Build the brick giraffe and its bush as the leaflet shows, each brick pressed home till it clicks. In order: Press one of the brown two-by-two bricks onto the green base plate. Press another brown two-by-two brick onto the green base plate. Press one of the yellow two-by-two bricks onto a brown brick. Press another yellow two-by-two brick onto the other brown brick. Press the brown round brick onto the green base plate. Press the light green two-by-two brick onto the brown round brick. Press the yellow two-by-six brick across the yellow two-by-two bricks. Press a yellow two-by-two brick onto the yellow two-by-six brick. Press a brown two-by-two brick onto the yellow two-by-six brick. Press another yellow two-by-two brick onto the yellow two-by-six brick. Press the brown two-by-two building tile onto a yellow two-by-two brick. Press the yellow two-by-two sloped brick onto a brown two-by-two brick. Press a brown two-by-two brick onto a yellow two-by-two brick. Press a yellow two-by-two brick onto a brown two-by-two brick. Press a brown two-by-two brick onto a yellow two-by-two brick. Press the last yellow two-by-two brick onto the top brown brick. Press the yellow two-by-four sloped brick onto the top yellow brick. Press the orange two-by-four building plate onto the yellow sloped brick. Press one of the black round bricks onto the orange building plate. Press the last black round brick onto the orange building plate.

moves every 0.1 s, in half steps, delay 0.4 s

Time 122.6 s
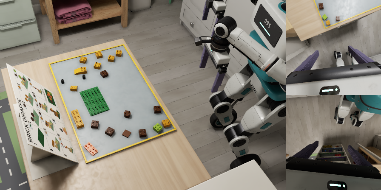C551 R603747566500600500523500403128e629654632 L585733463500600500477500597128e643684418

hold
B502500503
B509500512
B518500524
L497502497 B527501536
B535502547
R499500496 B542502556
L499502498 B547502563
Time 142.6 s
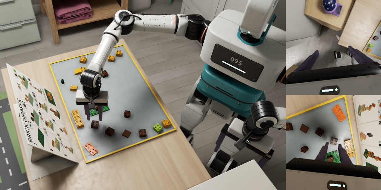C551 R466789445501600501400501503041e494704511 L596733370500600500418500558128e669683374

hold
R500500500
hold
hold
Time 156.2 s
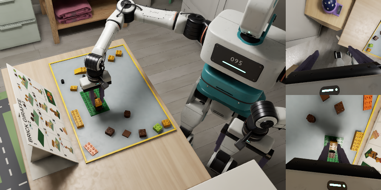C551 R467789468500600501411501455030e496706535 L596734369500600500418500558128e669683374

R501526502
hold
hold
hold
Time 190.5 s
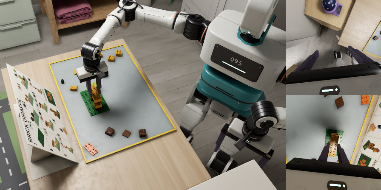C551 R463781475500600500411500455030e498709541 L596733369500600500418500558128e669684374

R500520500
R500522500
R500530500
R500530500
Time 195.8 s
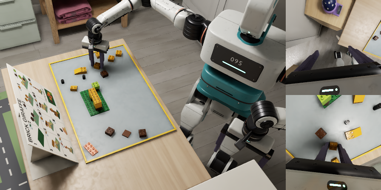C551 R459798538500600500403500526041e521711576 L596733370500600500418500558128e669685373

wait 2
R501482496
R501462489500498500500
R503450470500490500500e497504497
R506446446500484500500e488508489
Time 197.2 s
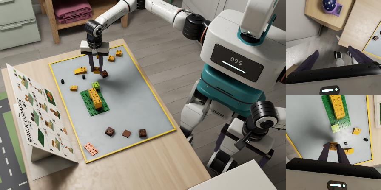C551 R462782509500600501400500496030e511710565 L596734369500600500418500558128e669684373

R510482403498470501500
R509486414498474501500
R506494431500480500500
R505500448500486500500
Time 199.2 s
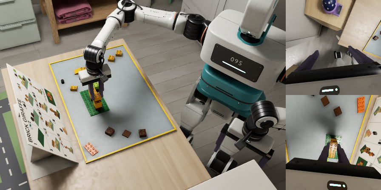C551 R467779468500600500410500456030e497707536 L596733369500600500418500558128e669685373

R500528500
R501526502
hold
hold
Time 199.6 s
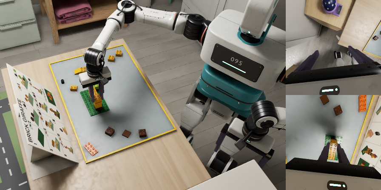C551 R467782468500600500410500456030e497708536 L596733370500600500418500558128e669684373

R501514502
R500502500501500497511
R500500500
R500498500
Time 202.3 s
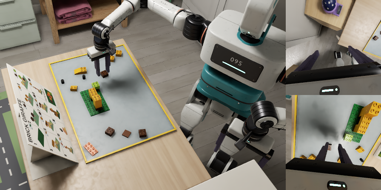C551 R469787517500600500417500445041e519712574 L596733370500600500418500558128e669684373

hold
hold
hold
hold
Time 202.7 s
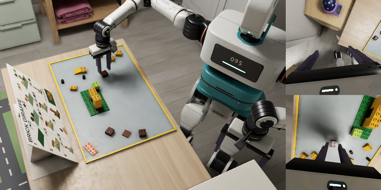C551 R470790523500600500417500444041e522712576 L596733370500600500418500558128e669685373

R500510500
R500522500
R500530500
R500532500
R500526500
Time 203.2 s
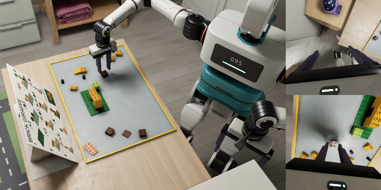C551 R470790523500600500417500444041e522712576 L596733369500600500418500558128e669685373

R500514500
R500506500
hold
hold
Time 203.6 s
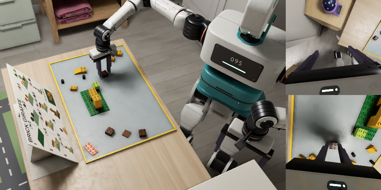C551 R470797523500600501417500444041e521711575 L596733369500600500418500558128e669685373

R500500500500500500478
hold
hold
hold
hold
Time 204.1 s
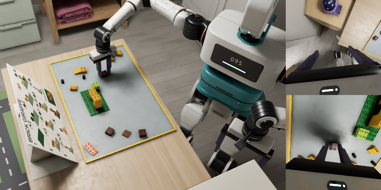C551 R470798523500600500417500444041e520711575 L596733369500600500418500558128e669685373

hold
R499484498
R500468492
R497456476500502500500
R494450460
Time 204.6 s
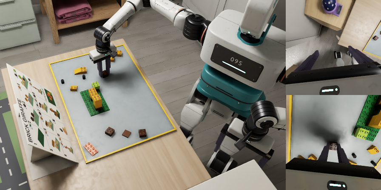C551 R470798523500600500417500444030e520711575 L596733369500600500418500558128e669685373

R492452440501504497500
R490458426500508500500
R487466416500508500500
R487472412500508500500
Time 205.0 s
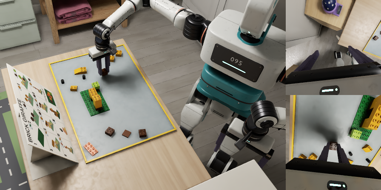C551 R469791519500600500417500444030e520711575 L596733370500600500418500558128e669685373

R487476412500508500500
R486478414498508501500
R489478422498506501500
R491480430500506500500e472488442 Le500500500
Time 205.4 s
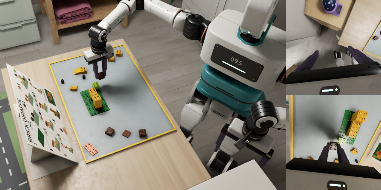C551 R467781500501600501414501450030e508710562 L596733370500600500418500558128e669685373

R491486442501506502500e479488452
R493490456e487492464
R496498474498502501500
R497500484
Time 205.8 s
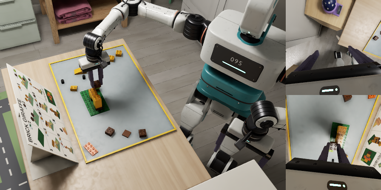C551 R464777483501600501411501454030e500708548 L596733370500600500418500558128e669685373

hold
hold
hold
hold
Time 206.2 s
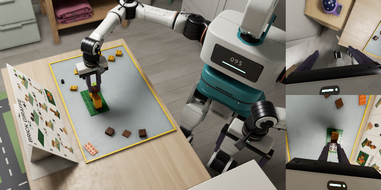C551 R463775476500600500410500456030e498707542 L596734369500600500418500558128e669685373

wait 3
R500508500
R500516500
R502518499
R502516499
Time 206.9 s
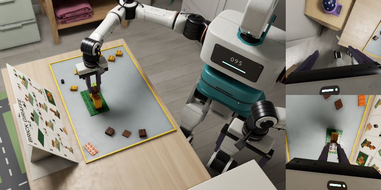C551 R463775475500600500410500456030e498707542 L596733369500600500418500558128e669685373

R501516497
R499516498
R500518500
R500520500
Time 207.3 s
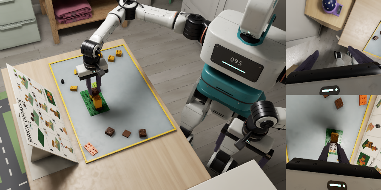C551 R463779475500600500410500456030e498708542 L596733369500600500418500558128e669685373

R500522500
R500528500
R500526500
hold
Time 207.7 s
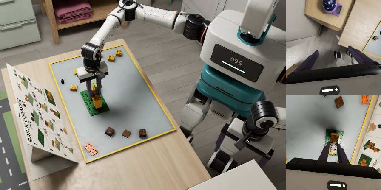C551 R463782475500600500410500456030e498708541 L596733370500600500418500558128e669685374

hold
R501514502
R501502502501500497511
R500500500
R500498500
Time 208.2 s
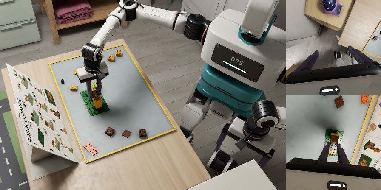C551 R463782475500600500410500456030e498708541 L596733370500600500418500558128e669685373

hold
hold
hold
hold
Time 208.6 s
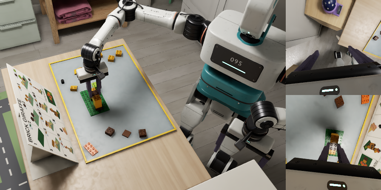C551 R463782475501600500410501456030e498708541 L596734369500600500418500558128e669685374

hold
hold
hold
R500482500
R501464504
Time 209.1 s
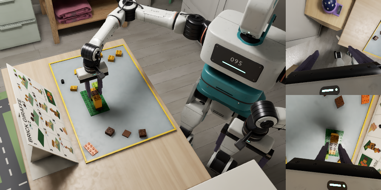C551 R463782475501600500410501456041e498708541 L596733369500600500418500558128e669685374

R508458527500504500500
R515464554500510500500
R520486578500514500500
R524510593500516500500
R527520601502516499500
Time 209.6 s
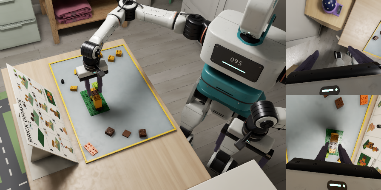C551 R463778475501600500410501456041e498708542 L596733369500600500418500558128e669685374

R527520601502516499500
R527520601500516500500e562516573
R527520601500518500500e568518571
R527522601499518498500e569518562
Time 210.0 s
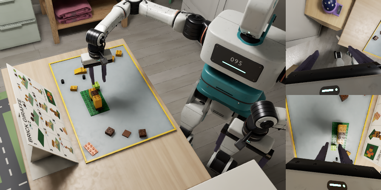C551 R468776494500600500406500466041e508710561 L596734369500600500418500558128e669685373

R527522601501516497500
R527520601502516499500
R527520601502518499500
R527520601500518500500e577508539
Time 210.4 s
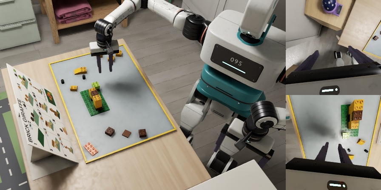C551 R473779514499600500403499477041e519712574 L596733369500600500418500558128e669685373

R524520599500516500500e573508532
R524518591502514499500e561506523
R521514581502514499500e553502517
R518514564500512500500e543502512
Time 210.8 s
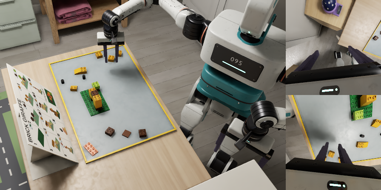C551 R480784539500600500400500492041e540715588 L596734369500600500418500558128e669685373

R513514548500508500500e531504507
R507510529502504499500
R502508514502502499500
R502506506
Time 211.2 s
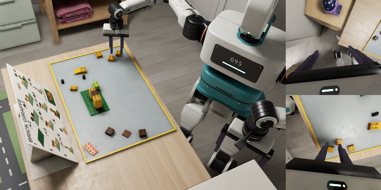C551 R485788558500600500400500503041e553716592 L596733370500600500418500558128e669685374

hold
hold
R500498500
hold
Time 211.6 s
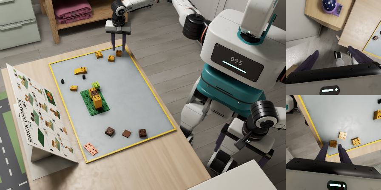C551 R486790564500600500400500506041e555716593 L596734370500600500418500558128e669684373

R500500500
hold
hold
R500510500
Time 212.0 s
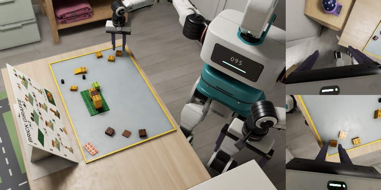C551 R487790564500600500400500506041e555716593 L596733369500600500418500558128e669684373

R500520500
R497530499
R499534498
R500524500
R500512500
R500506500
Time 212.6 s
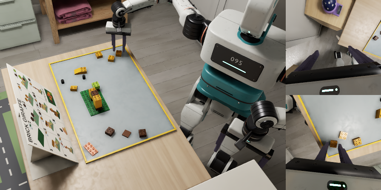C551 R487793564500600501400500506041e555716593 L596733369500600500418500558128e669684373

Re502510499
hold
R502500499500500500478
R500500500
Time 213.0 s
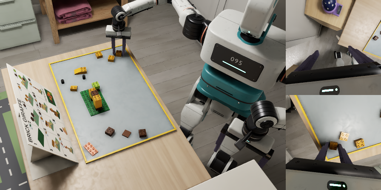C551 R487798564500600500400500506041e554717592 L596733370500600500418500558128e669684373

hold
hold
hold
hold
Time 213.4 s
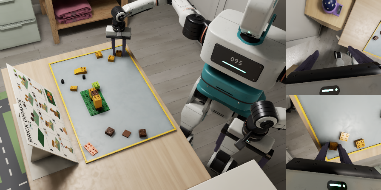C551 R487798564500600501400500506041e555718592 L596733369500600500418500558128e669684373

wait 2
R499484498
R498466492
R494450479500496500500
R488442462500492500500
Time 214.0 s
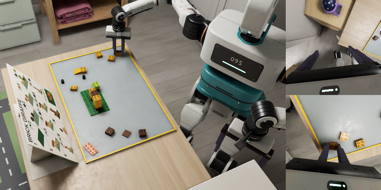C551 R486798564500600501400500506030e554718592 L596733369500600500418500558128e669684373

R481450439499490498500e457496488
R473464420499486498500e440502481
R468476409500484500500e427496472
R469484407500482500500e428494470
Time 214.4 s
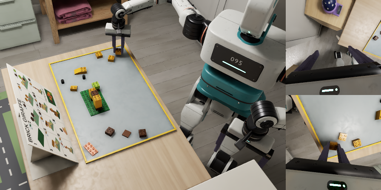C551 R486792562500600500400500505030e554716592 L596733370500600500418500558128e669684373

R469488407500482500500e429494465
R469488407498484501500e429492459
R469488407498484501500e429490453
R469488407500482500500e432492448
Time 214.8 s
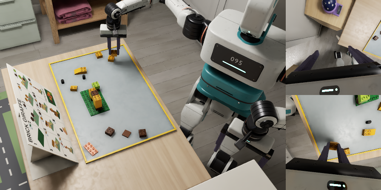C551 R480783545501600501400501495030e541715588 L596733370500600500418500558128e669684373

R467488406500482500500
R467488408499484503500
R470488409499484503500
R470488409498482501500
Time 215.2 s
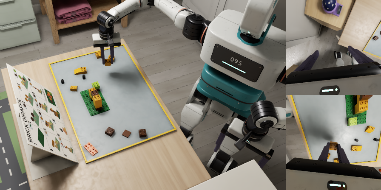C551 R474780525501600501402501482030e525713579 L596734370500600500418500558128e669685374

R471488413500484500500
R475490424500486500500
R479494439499488503500
R484498455499492503500
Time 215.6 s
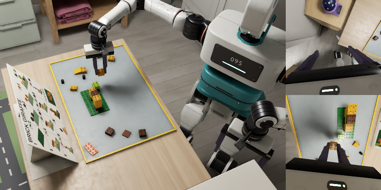C551 R466777501501600501405501468030e507709560 L596733370500600500418500558128e669684374

R489500472498496501500
R495500483500496500500
R498500492
hold
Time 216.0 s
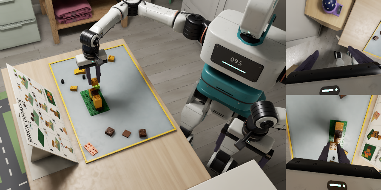C551 R461775486500600501409501458030e500708548 L596734369500600500418500558128e669684373

hold
hold
hold
hold
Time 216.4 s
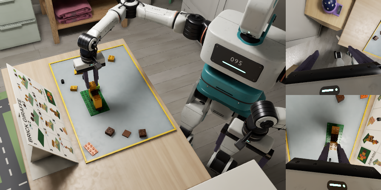C551 R460775483500600501410501456030e499708545 L596733369500600500418500558128e669684373

hold
R500508500
R501516502
R501518502
R502516499
R501516497
R499518498
R500518500
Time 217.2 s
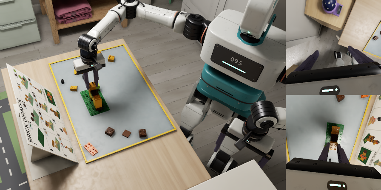C551 R460778483500600501410501456030e500708546 L596734369500600500418500558128e669685373

R500520500
R500522500
R500528500
R500526500
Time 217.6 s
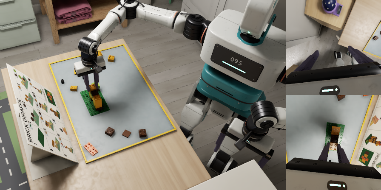C551 R460781482500600501410501456030e499709545 L596734369500600500418500558128e669684373

hold
hold
R500514500
R500502500499500498511
